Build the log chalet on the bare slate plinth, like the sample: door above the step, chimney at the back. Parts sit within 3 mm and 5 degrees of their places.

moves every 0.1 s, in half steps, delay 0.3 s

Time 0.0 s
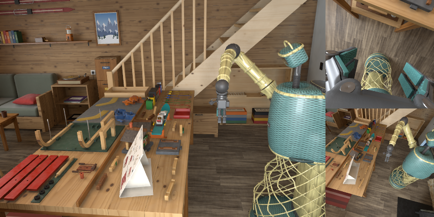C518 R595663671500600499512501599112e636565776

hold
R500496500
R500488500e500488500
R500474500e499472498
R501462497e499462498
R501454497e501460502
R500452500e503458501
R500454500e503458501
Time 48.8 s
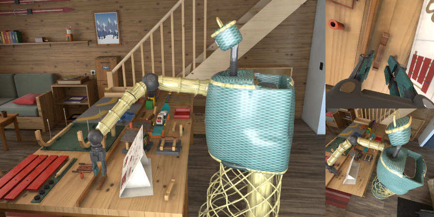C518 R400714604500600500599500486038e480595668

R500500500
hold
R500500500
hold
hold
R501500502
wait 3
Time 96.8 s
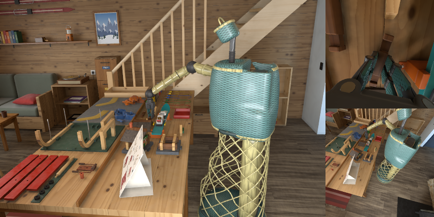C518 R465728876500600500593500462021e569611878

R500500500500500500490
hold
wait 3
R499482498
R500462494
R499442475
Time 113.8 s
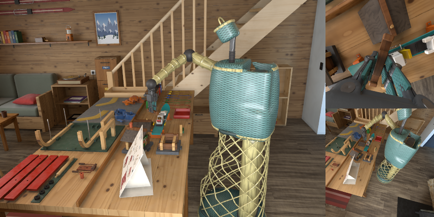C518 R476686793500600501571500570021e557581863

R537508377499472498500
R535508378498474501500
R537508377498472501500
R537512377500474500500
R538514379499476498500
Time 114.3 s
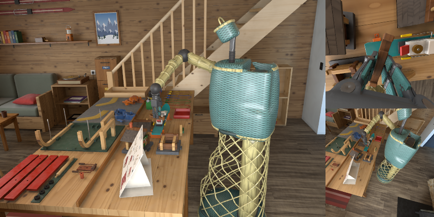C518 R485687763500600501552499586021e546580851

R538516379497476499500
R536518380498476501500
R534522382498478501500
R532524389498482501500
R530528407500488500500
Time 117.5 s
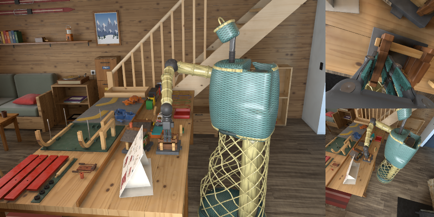C518 R504709700500600500514500599021e518594803

R500506500
hold
hold
R500500500500500500530
hold
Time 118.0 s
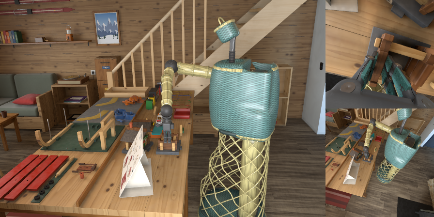C518 R504711700500600500514500599021e517595803

hold
hold
hold
hold
R500484500
R501466502
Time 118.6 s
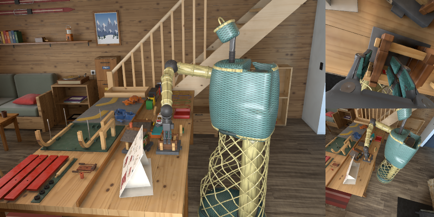C518 R504711700500600500514500599051e517595803

R506450519500506500500
R515442541500514500500
R525452574500530500500
R534466601500544500500
R537478612500554500500
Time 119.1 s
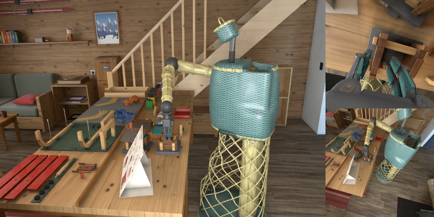C518 R505701705500600500519500598051e520588809

R538486614499560498500
R538492614499564498500e564480604
R539496618500568500500e570484604
R540498620502568499500
R539500618501566497500
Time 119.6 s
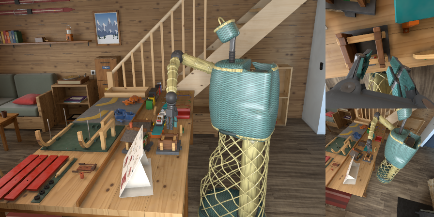C518 R516695734500600499565501576051e536578836

R538506616502566499500
R538508614502562499500
R537514612500556500500e595508590
R535518606500548500500e592516580
R531524591502536499500e576516562
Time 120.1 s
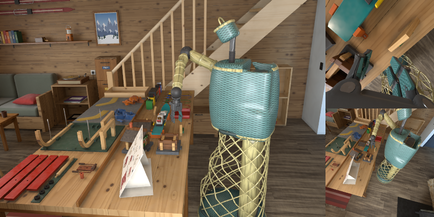C518 R526696763499600500596501528051e554575857

R524528570502522499500e555518543
R513534542501510497500e527522525
R505532517e503520510
R501524504502500499500
R500512500
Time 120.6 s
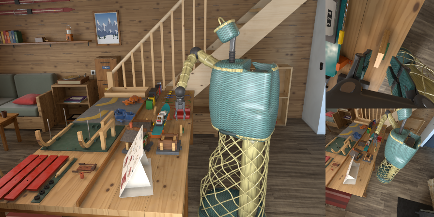C518 R534703787500600499600500493051e578580878

R500504500
R500502500
hold
hold
hold
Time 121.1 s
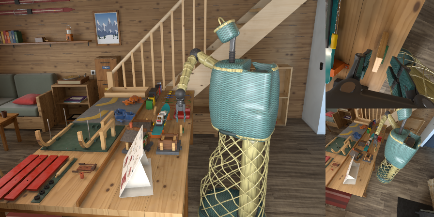C518 R535706788500600500600500493051e577582878

R499510498
R499524496
R501538496
R501544497
R502542499
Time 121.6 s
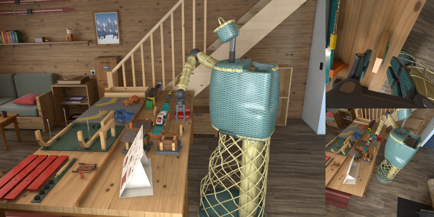C518 R535709788500600500600500493051e575584877

R502536499
R500526500
R499514498
R501506497
hold
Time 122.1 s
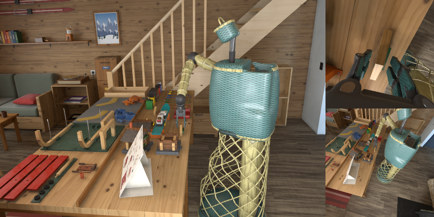C518 R535719788500600500600500493051e571590877

hold
R498500501500502500462
hold
hold
R501498497
hold
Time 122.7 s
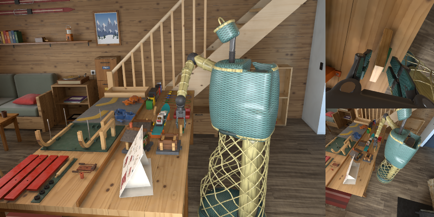C518 R535720788500600500600500492047e570591877

hold
hold
hold
R500482500
R499462498e513478502
R498436492e520462502
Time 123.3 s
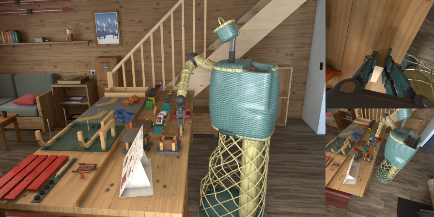C518 R535720788500600500600500492022e570591877

R497420482
R491414459500502500500
R484420436
R479432421500502500500
R478446410500502500500e442470441
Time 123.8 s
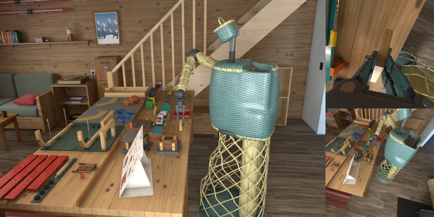C518 R534703783500600500600500492022e573580875

R478456402500504500500
R479466400
R478474396498502501500
R476480396498502501500
R476486396498504501500
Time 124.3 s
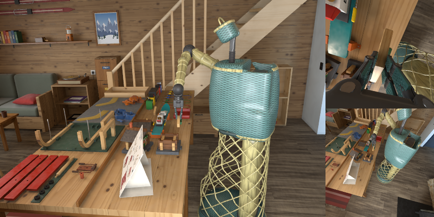C518 R528688759500600501599500489022e556570857

R477492394e433508414
R477498392498502501500
R476502396
R480508408498502501500
R482516424
